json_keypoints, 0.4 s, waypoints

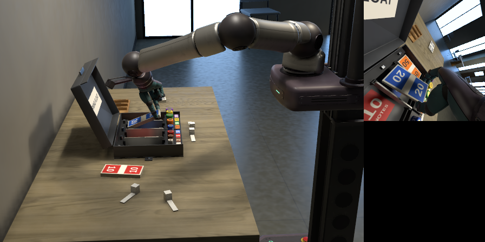R 548 -37 84, -34 2 -94, -1 -100 -2, 52, tips 14 14 124, 24 81 125, 6 81 125, -10 43 56, -22 42 51. Base. Camera 529 1523 671, -4 -93 -37, -100 5 -1
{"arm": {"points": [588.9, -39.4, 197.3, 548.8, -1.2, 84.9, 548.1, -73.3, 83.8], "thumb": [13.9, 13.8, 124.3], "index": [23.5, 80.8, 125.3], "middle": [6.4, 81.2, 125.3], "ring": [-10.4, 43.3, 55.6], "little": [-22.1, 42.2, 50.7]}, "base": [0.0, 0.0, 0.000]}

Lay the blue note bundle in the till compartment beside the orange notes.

{"arm": {"points": [589.9, -39.6, 172.8, 549.9, -8.7, 60.3, 549.3, -66.0, 59.3], "thumb": [17.4, 42.8, 117.4], "index": [22.3, 65.2, 123.0], "middle": [5.9, 67.8, 122.8], "ring": [-10.6, 43.6, 55.5], "little": [-21.7, 42.2, 50.6]}, "base": [-0.2, 0.1, 0.000]}
